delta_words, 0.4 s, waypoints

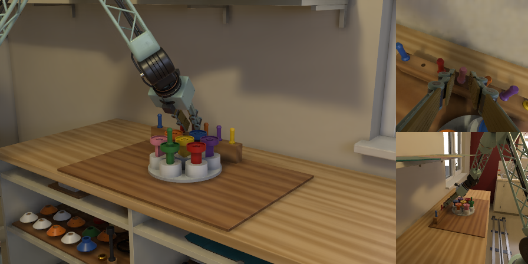R -25 428 1623, 29 69 66, 92 0 -40, 32. Base. Camera 1423, 0 27 96, 100 0 0

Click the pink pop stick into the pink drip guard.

R right 4 down 10 away 6 tipaway 0 B500499500
